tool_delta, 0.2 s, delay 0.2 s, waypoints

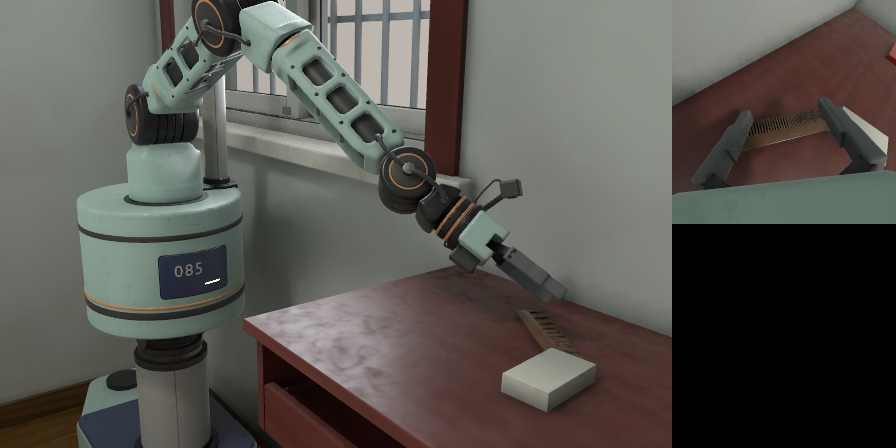R 271 293 779, 76 54 -35, -14 -40 -90, 80. Camera 350, 0 26 97, 100 -1 0

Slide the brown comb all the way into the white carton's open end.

R502491490518513465500
